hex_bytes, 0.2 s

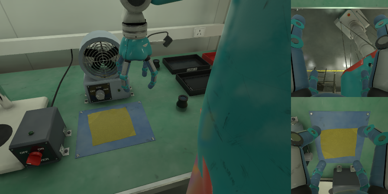R -27 243 391, -1 100 -1, -49 -1 -87, 80, tips 0 -47 124, 46 0 124, 0 46 124, -46 0 124. L -224 -123 80, 0 100 0, 50 0 87, 126, tips 0 73 123, 73 0 123, 0 -73 123, -73 0 123. Camera 409, 0 62 79, 100 0 0

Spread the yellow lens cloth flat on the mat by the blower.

80C8007F680080080003E80074C8038D68008038008CD80472A800803800800800800800800000800800800800800800800800800800800800
